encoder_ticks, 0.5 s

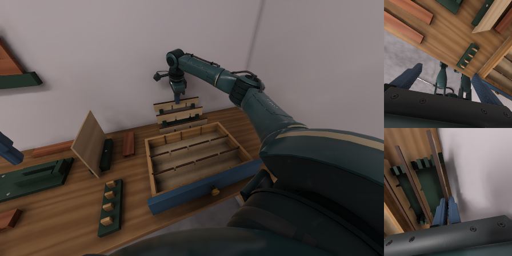R joints 90 43 -77 61 76 -91 -56, 620 -376 135, 21 -7 -98, 93 -30 22, 5. L joints 121 40 -89 105 -61 103 -111, 387 149 271, 0 0 -100, 0 -100 0, 110. Torso joints 318. Base. Camera 96 -54 438, 61 -49 -62, -63 -78 0
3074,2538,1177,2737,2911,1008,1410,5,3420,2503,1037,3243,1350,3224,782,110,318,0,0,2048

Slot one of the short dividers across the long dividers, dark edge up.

3116,2579,1177,2832,2927,966,1461,0,3422,2507,1038,3255,1351,3221,790,110,320,0,0,2049
